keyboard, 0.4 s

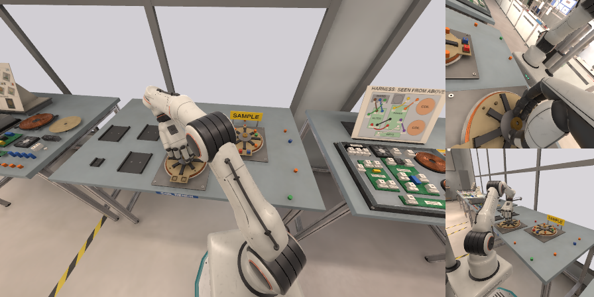R -188 571 485, 0 100 -1, 59 -1 -81, 30, tips 22 40 177, 33 91 178, 9 91 178, -14 57 94, -30 56 84. Base. Head -8 47. Camera 630, 0 73 68, 100 0 0

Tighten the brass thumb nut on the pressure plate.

> x9 index 0 -7 0 middle 0 -2 -1
